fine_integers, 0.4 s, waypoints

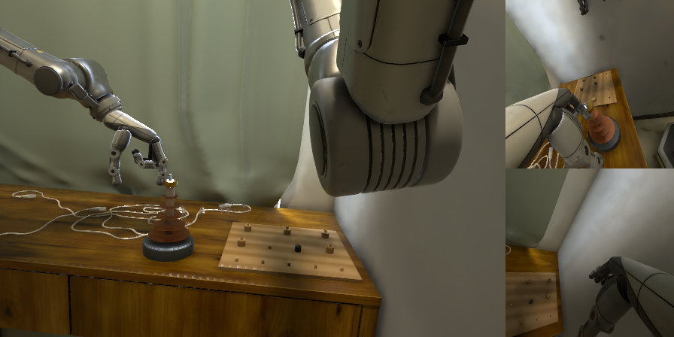R 562 14 370, 0 0 -100, 100 0 0, 104, tips 9 -10 133, 25 112 135, 7 113 135, -11 113 131. L 338 364 164, -8 -16 -98, -89 45 0, 46, tips 12 -7 134, 16 -92 135, 7 -47 80, -11 -43 71. Camera 26 -244 323, 72 67 -18, 68 -73 7
56213,1396,36983,22213,22209,-50,10370,876,-994,13308,2491,11223,13492,654,11267,13535,-1140,11307,13135,33802,36434,16384,15704,-25432,1414,4586,1152,-738,13378,1608,-9157,13523,658,-4731,8018,-1092,-4339,7110

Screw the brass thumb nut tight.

56205,1351,36979,22218,22210,-26,10370,877,-993,13308,2491,11222,13493,654,11266,13535,-1140,11305,13136,36043,36330,16354,15721,-25438,1398,4733,1100,-738,13372,1564,-9289,13532,656,-4731,8028,-1092,-4353,7077
